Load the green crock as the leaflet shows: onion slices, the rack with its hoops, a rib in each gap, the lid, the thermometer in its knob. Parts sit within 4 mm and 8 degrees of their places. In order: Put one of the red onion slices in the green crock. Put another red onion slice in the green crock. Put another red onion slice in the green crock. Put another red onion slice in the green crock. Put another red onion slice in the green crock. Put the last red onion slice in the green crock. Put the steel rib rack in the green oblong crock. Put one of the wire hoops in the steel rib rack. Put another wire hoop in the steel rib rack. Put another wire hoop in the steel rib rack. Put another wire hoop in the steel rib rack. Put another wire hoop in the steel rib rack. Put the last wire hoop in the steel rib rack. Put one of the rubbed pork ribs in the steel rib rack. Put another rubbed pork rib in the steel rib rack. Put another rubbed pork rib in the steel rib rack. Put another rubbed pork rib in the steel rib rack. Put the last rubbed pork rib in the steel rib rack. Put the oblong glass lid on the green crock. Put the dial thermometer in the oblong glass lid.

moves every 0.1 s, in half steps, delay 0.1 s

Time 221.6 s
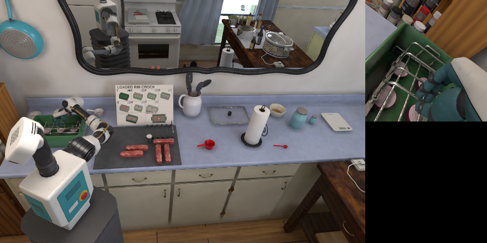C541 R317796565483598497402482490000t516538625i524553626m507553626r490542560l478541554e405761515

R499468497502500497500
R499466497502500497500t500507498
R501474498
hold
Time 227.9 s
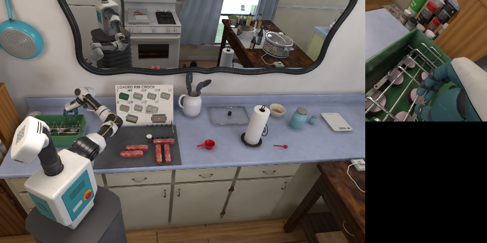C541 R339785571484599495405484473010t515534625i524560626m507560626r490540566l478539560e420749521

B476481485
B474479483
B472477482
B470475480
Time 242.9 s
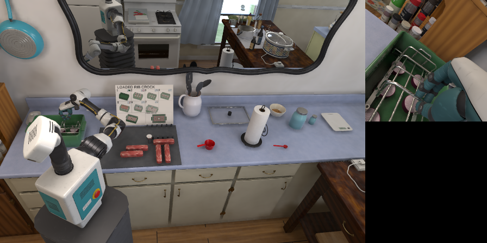C541 R330783566483599498402483490001t515538624i524555626m506554625r490542560l479540554e421756520

R502526497502500501500
R501508496
hold
hold
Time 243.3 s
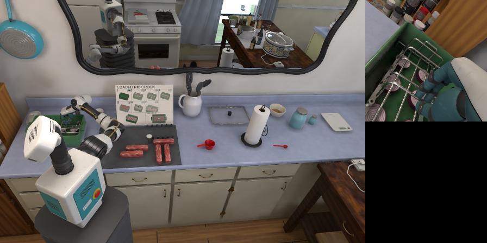C541 R330791566483598498402483490001t515538624i524555626m506554625r490542560l479540554e421759519

hold
hold
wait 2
R498494499
hold
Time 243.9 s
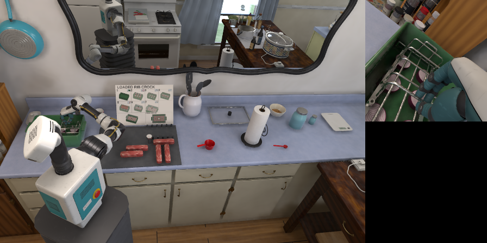C541 R330791566483598499402483490001t515538624i524555626m506554625r490542560l479540554e421759519

R499496497
hold
hold
R504500498498496499500
R508506498498494499500t499506498
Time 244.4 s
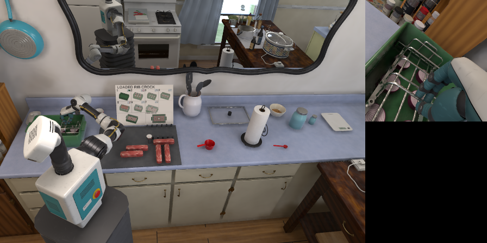C541 R330791566483598498402483490001t515538624i524555626m506554625r490542560l479540554e420759519

R508510498497492501500
R507510497497494501500
R501510498498496499500
R495512497
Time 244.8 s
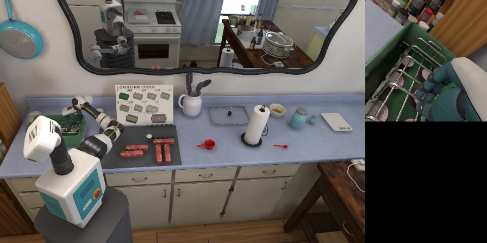C541 R331793566483598496403483486001t515538624i524554626m506554625r490542560l479540554e419759519

R493514495
R493512495500500500500
hold
R498500496
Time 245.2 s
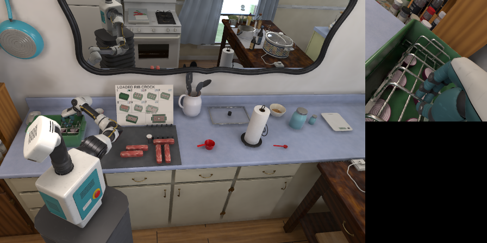C541 R330796566484599495402483486001t514538624i524554626m506554625r490542560l479540554e417761518

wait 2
Rt502506499i499496499
R501492496
R499484497
R501472498
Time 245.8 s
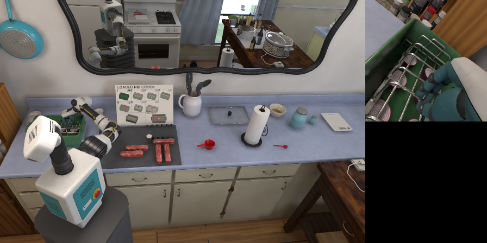C541 R330796566484599495402483486000t515539625i524554626m506554625r490542560l479540554e417761518

R501464498501500496500
R502468497
R499480497
hold
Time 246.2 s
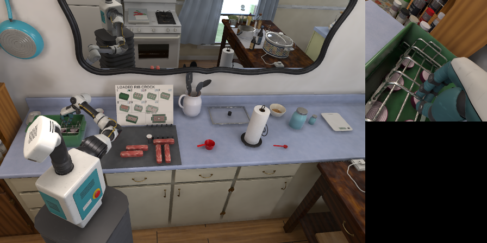C541 R330791566485599496402485486000t515539625i524553626m506554625r490542560l479540554e416759519

hold
hold
R503502495503502499500
R505508493504504501500
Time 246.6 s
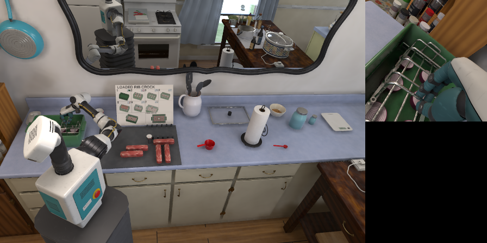C541 R330791566486599496402485486000t515539625i524553626m506554625r490542560l479540554e416759519

R505512493504506501500
R503512495504506501500
R499512497
R495512497
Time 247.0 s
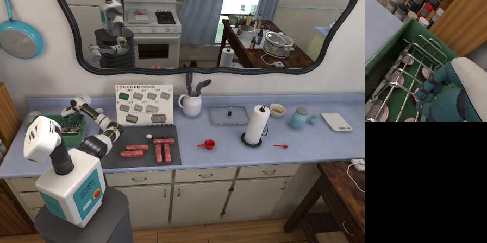C541 R330794566485599499402485489000t515539625i524553626m506554625r490542560l479540554e419760518

R492512497
R493510495
R496506495
hold
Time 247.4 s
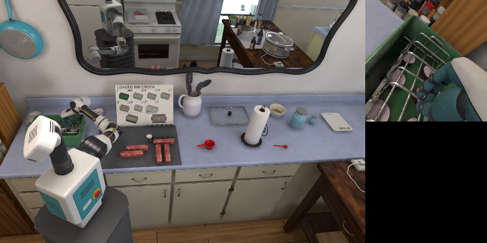C541 R329797566485599499402485489000t515539625i524553626m506554625r490542560l479540554e418762517

hold
Rt500506498i500498499m500498500
hold
R501504498
R501516498
